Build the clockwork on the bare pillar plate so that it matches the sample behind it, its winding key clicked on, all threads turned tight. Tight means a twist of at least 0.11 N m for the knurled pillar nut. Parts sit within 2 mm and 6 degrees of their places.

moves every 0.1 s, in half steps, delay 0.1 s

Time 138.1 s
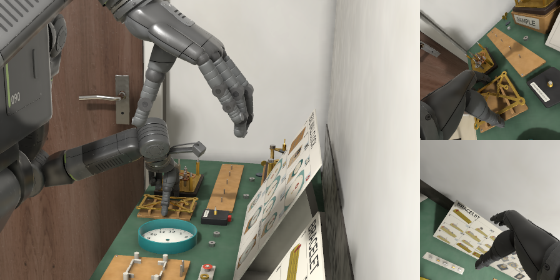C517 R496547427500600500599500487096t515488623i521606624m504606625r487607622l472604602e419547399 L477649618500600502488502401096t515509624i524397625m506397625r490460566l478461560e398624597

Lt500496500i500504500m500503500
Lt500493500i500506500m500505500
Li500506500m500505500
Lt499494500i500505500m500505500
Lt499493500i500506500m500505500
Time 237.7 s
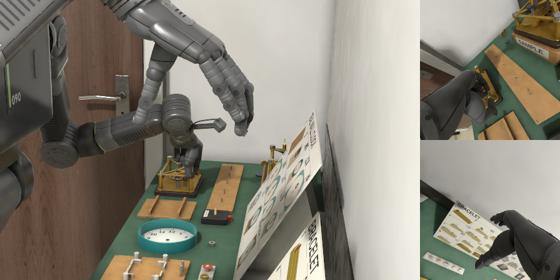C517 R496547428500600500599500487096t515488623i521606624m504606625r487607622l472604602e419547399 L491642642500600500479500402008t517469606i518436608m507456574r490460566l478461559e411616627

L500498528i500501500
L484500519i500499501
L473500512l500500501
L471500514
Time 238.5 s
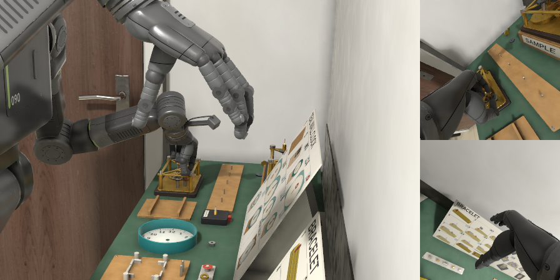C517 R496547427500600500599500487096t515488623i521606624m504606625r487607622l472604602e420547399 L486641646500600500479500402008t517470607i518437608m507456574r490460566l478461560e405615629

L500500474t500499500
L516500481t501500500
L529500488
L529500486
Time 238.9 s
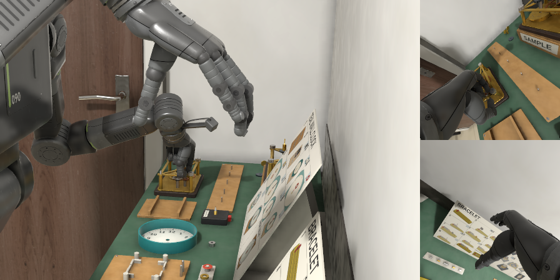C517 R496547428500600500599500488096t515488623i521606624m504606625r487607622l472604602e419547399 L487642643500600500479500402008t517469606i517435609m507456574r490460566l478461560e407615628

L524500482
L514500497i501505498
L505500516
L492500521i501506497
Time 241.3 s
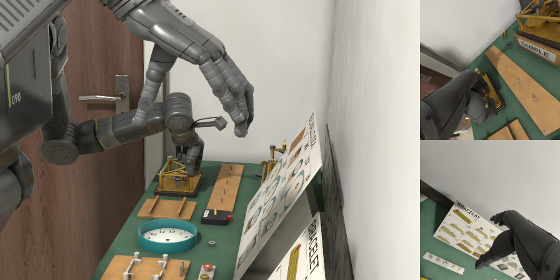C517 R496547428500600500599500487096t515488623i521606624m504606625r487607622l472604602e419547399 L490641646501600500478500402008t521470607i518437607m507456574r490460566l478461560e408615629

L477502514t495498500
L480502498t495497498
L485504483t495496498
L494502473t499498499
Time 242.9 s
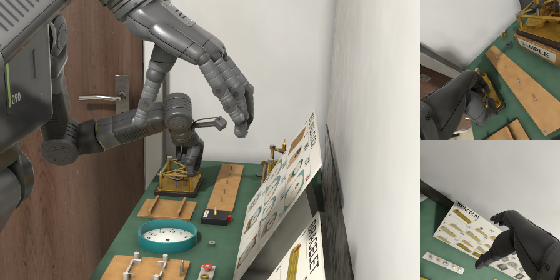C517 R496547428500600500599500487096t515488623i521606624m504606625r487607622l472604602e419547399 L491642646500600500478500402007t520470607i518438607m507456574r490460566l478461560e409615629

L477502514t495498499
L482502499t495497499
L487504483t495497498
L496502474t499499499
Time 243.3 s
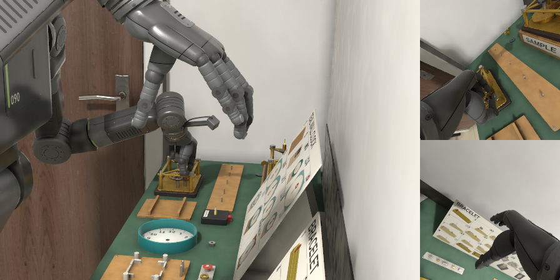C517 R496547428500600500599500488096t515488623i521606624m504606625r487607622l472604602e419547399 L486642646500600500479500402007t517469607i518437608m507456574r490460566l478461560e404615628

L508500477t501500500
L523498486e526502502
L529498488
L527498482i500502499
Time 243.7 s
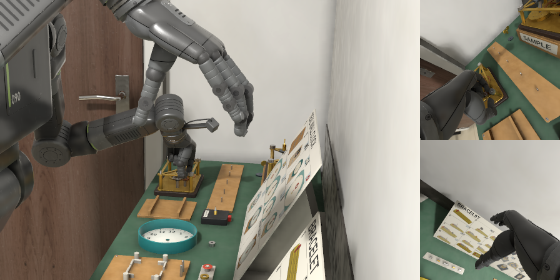C517 R496547428500600500599500488096t515488623i521606624m504606625r487607622l472604602e419547399 L488642643500600500479500402008t517469606i517434609m507456574r490460566l478461560e408615628

L521500488
L517500507i501506497
L512500525i501507497
L506498531
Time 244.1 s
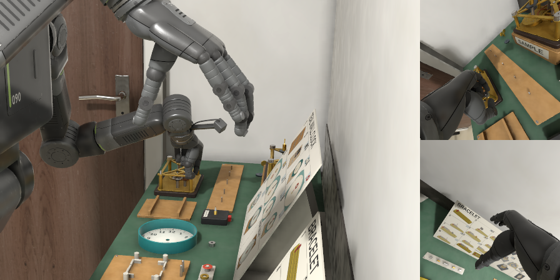C517 R496547428500600500599500487096t515488623i521606624m504606625r487607622l472604602e419547399 L492642642500600500479500402007t517469607i518437608m507456574r490460566l478461560e411615628

L492498523i500500501
L477500514
L471500506
L474502498i500499500
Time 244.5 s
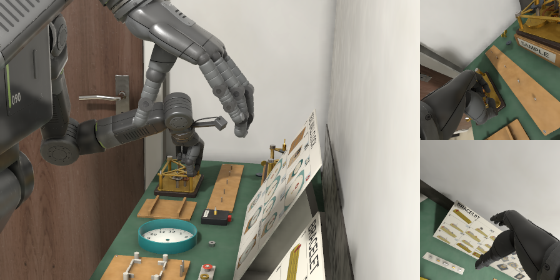C517 R496547428500600500599500487096t515488623i521606624m504606625r487607622l472604602e419547399 L490641646501600500478500402008t521471607i518438608m507456574r490460566l478461560e408615629

L484502497t496498499
L496500494t497499499
L506500494t499499500
L508500495
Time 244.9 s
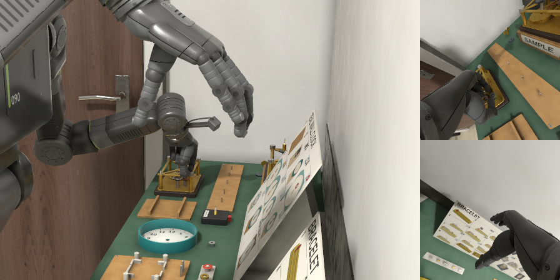C517 R496547428500600500599500488096t515488623i521606624m504606625r487607622l472604602e419547399 L488642645500600500479500402007t517469606i518437608m507456574r490460566l478461560e407615628

L508500497t501500500
hold
hold
hold
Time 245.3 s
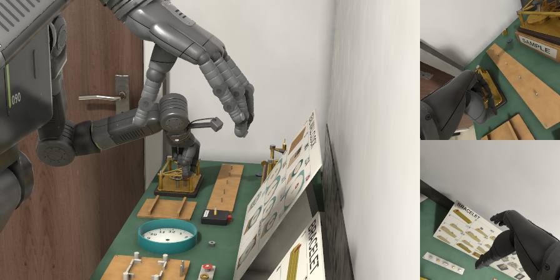C517 R496547428500600500599500487096t515488623i521606624m504606625r487607622l472604602e419547399 L489642644500600500479500402007t517469606i518437608m507456574r490460566l478461560e408615628

L489498493
L481500486
L495500488
L517500493
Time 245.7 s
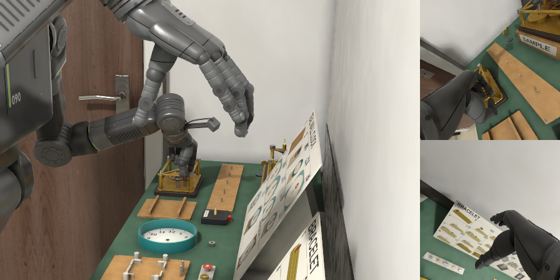C517 R496547428500600500599500487096t515488623i521606624m504606625r487607622l472604602e419547399 L487642643500600500479500402008t517469606i518435608m507456574r490460566l478461560e406616627

L526500498i500503499
L522502504e517496507
L509502507i500504499
L497500510
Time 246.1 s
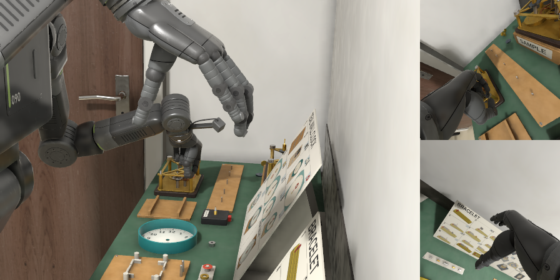C517 R496547428500600500599500487096t515488623i521606624m504606625r487607622l472604602e419547399 L491642643500600500479500402007t517469606i518437608m507456574r490460566l478461560e409615628

L491498509i500501500
L492498505i500499500
hold
hold
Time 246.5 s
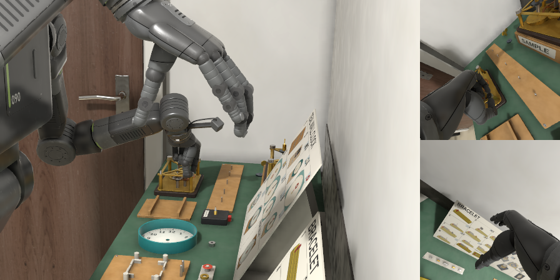C517 R496547428500600500599500487096t515488623i521606624m504606625r487607622l472604602e419547399 L489642644500600500479500402007t517469606i518437608m507456574r490460566l478461560e408615628

hold
L500500502t500497500i500502500
L498500502500502500500t500495500i500505500
L498502502500516500500
L500500502500534500500i501505500
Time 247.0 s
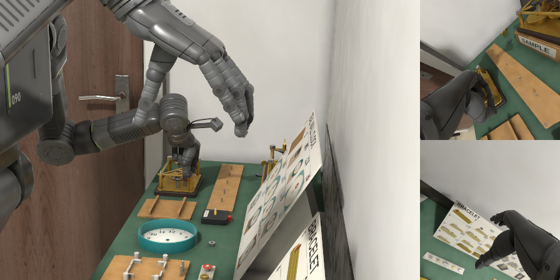C517 R496547428500600500599500487096t515488623i521606624m504606625r487607622l472604602e419547399 L489642644500600500475500403002t517466606i518440608m507456574r490460566l478461560e407615629

L500500502500550500500t501499498i501503498l501500499
L502500502500560500500t501491494i502510494m500500498r500499498l501500498
L502500502500568500500t502484490i503516489m500500497r500500497l501500497
L502500500500574500500t502482489i504517489m500500497e445440560
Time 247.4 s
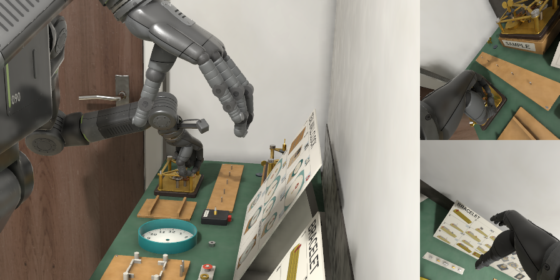C517 R496547428500600500599500488096t515488623i521606624m504606625r487607622l472604602e419547399 L489642644500600500446500416002t518466606i518441607m507456573r490460565l479461559e400611634

L502500500500580500500t502480489i504518489m500500497r500500497l501500497
L502500500500584500500m500500497r500500497
L502500500498588500500i504519488m500500497l501500498
L502500500498590500500m500500497r500500497l500500498
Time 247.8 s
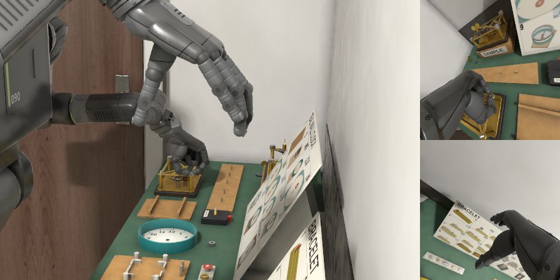C517 R496547428500600500599500488096t515488623i521606624m504606625r487607622l472604602e419547399 L489642645500600500407500463001t517465606i518441608m507456568r491460561l480461555e389593650

L502500500500588500500
L502502498500586500500t503481488m500500497r499499497l500500498
L502502498500584500500
L502502498500580500500e547426540
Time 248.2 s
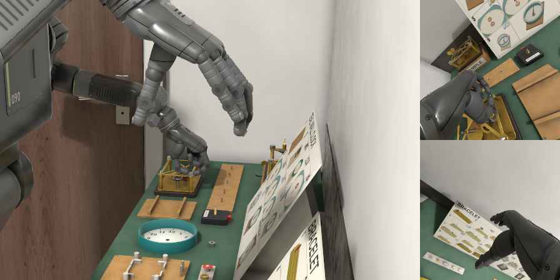C517 R496547428500600500599500487096t515488623i521606624m504606625r487607622l472604602e419547399 L490642645500600500402500521001t518465606i519441608m507456565r490460558l479461553e393572663

L502500498500572500500m500499498r500499499l500499499e535484513
L502500496500564500500
L502500496498558500500
L502500496500548500500r500499499l500499499
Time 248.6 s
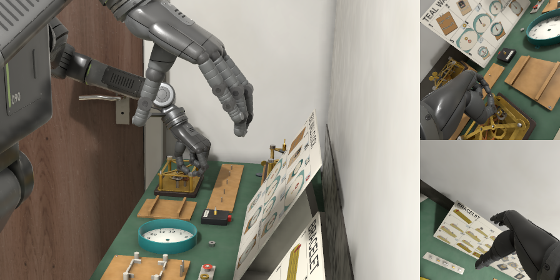C517 R496547428500600500599500487096t515488623i521606624m504606625r487607622l472604602e419547399 L490642645500600500421500561002t518465606i519441608m507455563r490459557l479460552e400570665

L500500496500530500500
hold
Lr499499499l500499499
L500500498
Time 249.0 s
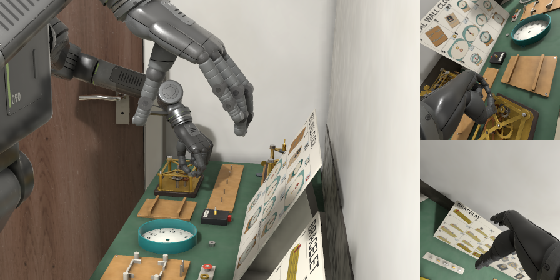C517 R496547428500600500599500487096t515488623i521606624m504606625r487607622l472604602e419547399 L490642644500600500430500571002t518465606i519441608m507455563r490458556l478458551e402570665

hold
Lt501490494i502510494
Lt500501500i500501500r501500500l500501500
L500498498i500499500
Lt500502500i499498500
Lt500502500i499497500
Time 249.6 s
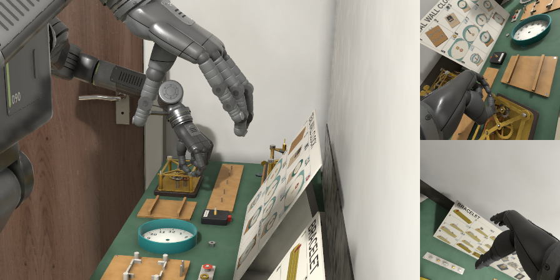C517 R496547428500600500599500487096t515488623i521606624m504606625r487607622l472604602e419547399 L490642644500600500430500571004t518467606i519440608m507455563r490457556l478459551e402570665

Lt500503500
Li500498500
Lt500501500i500498500m500501505r500503503l501501503
L502498498500490500500m500500506r500502506
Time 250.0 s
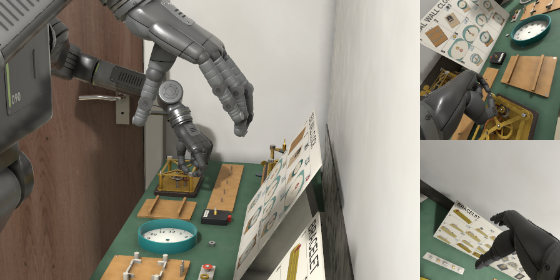C517 R496547428500600500599500487096t515488623i521606624m504606625r487607622l472604602e419547399 L490642644500600500430500571008t517469606i518438608m507455563r491458556l478459551e402570665

L502498500500472500500m500500506r499501505l501501506
L500500500500452500500m500500506r500500503
L498500500500436500500m499501505r500500502e459508491
L496498500500426500500r500500502l500500502e446550470
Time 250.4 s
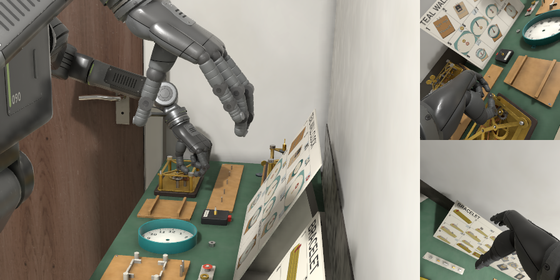C517 R496547428500600500599500487096t515488623i521606624m504606625r487607622l472604602e419547399 L490642644499600500413499549008t517469606i518436608m507456572r490460562l479460557e397570665

L498498500500416500500l500500502e442586449
L500498500500408500500m500500501r500500502
L502498500502402500500r500500502
L502498500502398500500r500500502l501500501
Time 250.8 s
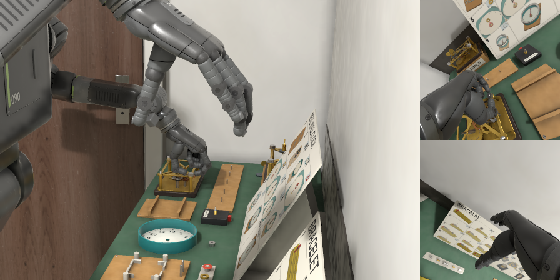C517 R496547428500600500599500487096t515488623i521606624m504606625r487607622l472604602e419547399 L489642644499600499400499501008t518469606i518436608m506457574r490460564l478460559e389583657

L500500500502398500500r500500502
L500500500502400500500
L500500500502404500500
L500500500500410500500
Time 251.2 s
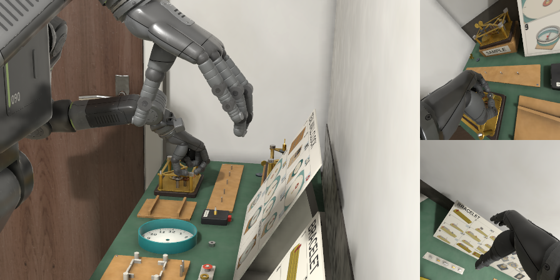C517 R496547428500600500599500487096t515488623i521606624m504606625r487607622l472604602e419547399 L489642644501600500427500432008t518469606i518436608m506457574r490460566l479461559e393607638

L500500500500418502500
L500500500500428502500
L500500500502438504500
L498502498502456502500
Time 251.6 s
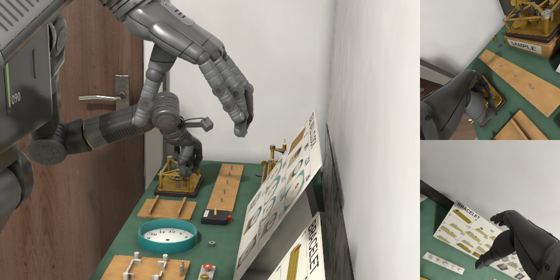C517 R496547428500600500599500487096t515488623i521606624m504606625r487607622l472604602e419547399 L489642644501600500469500405008t518469606i518436608m506457574r490460566l479461559e405616626

L500500500500478502500
hold
hold
hold
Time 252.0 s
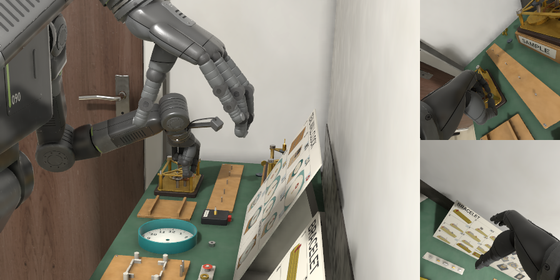C517 R496547428500600500599500487096t515488623i521606624m504606625r487607622l472604602e419547399 L489642644500600500479500402008t518469606i518436608m506457574r490460566l479461559e408617624

hold
hold
hold
L500502500
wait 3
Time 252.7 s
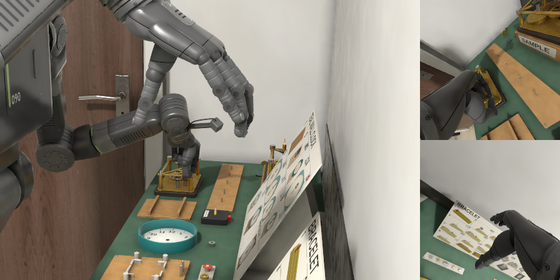C517 R496547428500600500599500487096t515488623i521606624m504606625r487607622l472604602e419547399 L489642644500600500478500402008t518469606i518436608m506457574r490460566l479461559e408617624

Lt500497500i500503500
L502500500500502500500t500495500i500506500
L502500500500516500500
L502500502500534500500i500501499
L500500502500550500500t500500498i501505497
L500500502500558500500t501491494i502512493m500500498r500500498l500500498e446466548
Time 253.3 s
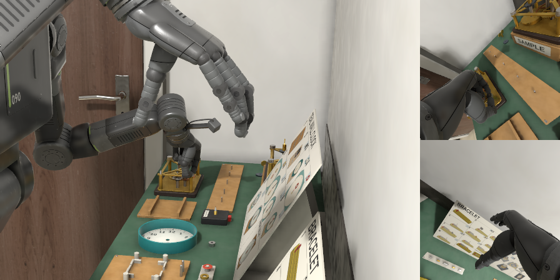C517 R496547428500600500599500487096t515488623i521606624m504606625r487607622l472604602e419547399 L489642644500600500465500406003t518466607i518439609m506457574r490460566l479461559e403615628

L500500502500568500500t502484490i504518489m500500497r500500497
L502500500500576500500t502482490i504519488m500500497l500500497
L502500500500582500500t502481489i505520487m500500497r500500497
L502500500498584500500i504520487m500500497r500500497l501500498
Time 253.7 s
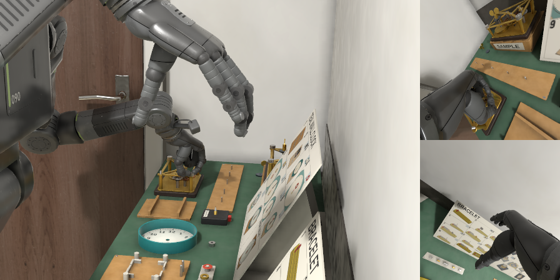C517 R496547428500600500599500488096t515488623i521606624m504606625r487607622l472604602e419547399 L489642644499600500431500428002t519465605i518440608m506457571r490460563l479460557e395608636

L504500500498588500500m500500497l501499498
L504500498498588500500m500500497r500500497l501499498e482402581
L504500498500588498500
L504500496500586500500m500500497r500500497l500500498
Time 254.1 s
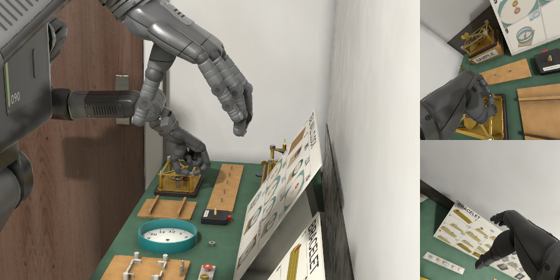C517 R496547428500600500599500488096t515488623i521606624m504606625r487607622l472604602e419547399 L489642645499600500401499485001t520465606i519441608m506457567r491460560l479460554e388587654

L502500496500584500500
L502500496498578500500t500482489m500500497r499499498l499500498e543428543
L502500494498572500500
L502500494500566500500
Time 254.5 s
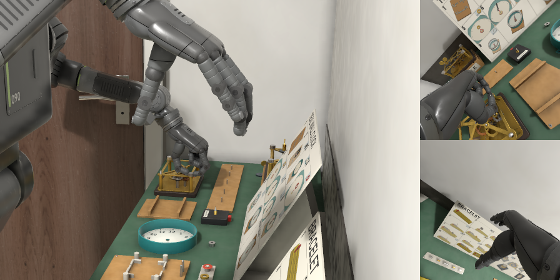C517 R496547428500600500599500487096t515488623i521606624m504606625r487607622l472604602e419547399 L490642645500600500408500539001t521465606i519441608m506457564r490459557l479460552e396572664

L502500494500558500500m500499499r500499499l500499499
L502500494500548500500
L500500494498530500500
Lt498481488m500499500r500499499
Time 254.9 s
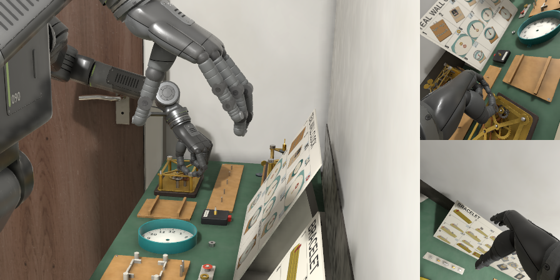C517 R496547428500600500599500487096t515488623i521606624m504606625r487607622l472604602e419547399 L490642645500600500428500569002t522465606i519441608m506456563r490458557l478459551e402571665

hold
hold
Lt498490495i502511494
L500498494t500501500i500501500m500501500
Li500499500
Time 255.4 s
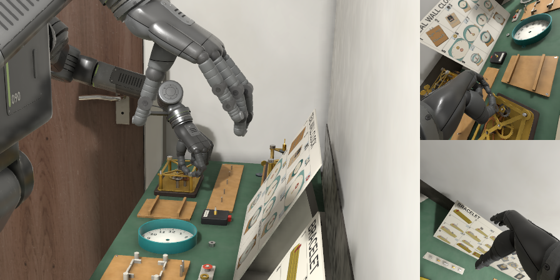C517 R496547428500600500599500487096t515488623i521606624m504606625r487607622l472604602e419547399 L490642645500600500430501571002t522465606i519441609m506455563r490458556l478459551e402572665

Lt500502500i499498500
Lt501502501i500497500
Lt500503500i500497500
Lt500503500
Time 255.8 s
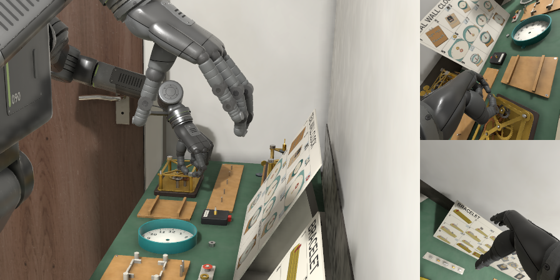C517 R496547428500600500599500487096t515488623i521606624m504606625r487607622l472604602e419547399 L490642644500600499430501571006t522468607i519439609m506456563r490458556l478459551e402572665

hold
Lt498500500i499498500m500500504r500500503l500501503
Lt497499500i499499499m500500506r500501504
L500498500502488500500t497499500m500501507r500502507l501502506
L500498500502468500500t498499500m500500506
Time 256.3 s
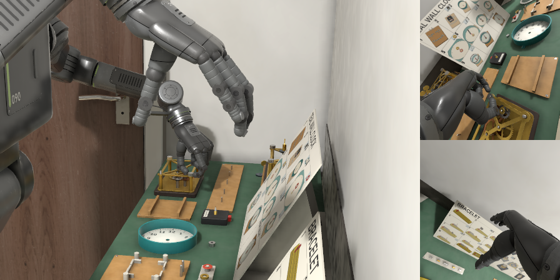C517 R496547428500600500599500487096t515488623i521606624m504606625r487607622l472604602e419547399 L490642644500600499429500571008t520470606i518437608m506456567r490458559l478460554e401572665

L498500500500444500500t498500500m500500505r500500504l500500503
L498500500500426500500t499500500m500500502r500500502l500500502e451524482
L498498500500414500500m500500502r500500502e441572455
L500496500500408500500e445602435
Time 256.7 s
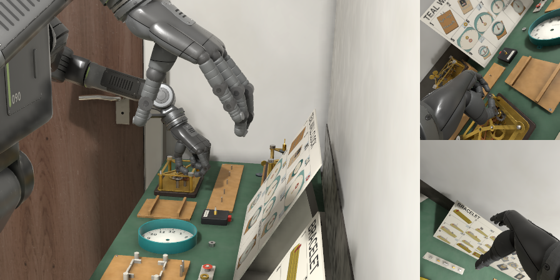C517 R496547428500600500599500487096t515488623i521606624m504606625r487607622l472604602e419547399 L490642644500600500408500539008t518469606i518436608m506457573r490459564l478460558e393577661

L500498500500402500500r500500502l501500501
L500500500500400500500
L500500500502396500500m500500501
L500500500502400500500
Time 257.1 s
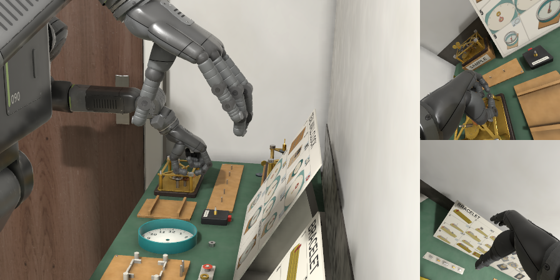C517 R496547428500600500599500487096t515488623i521606624m504606625r487607622l472604602e419547399 L489642644500600499401500484008t518469606i518436608m506457573r490459566l479461559e388592650

L500498500502410500500
L500500500500424502500
L500500500500444502500
L500500500500468502500
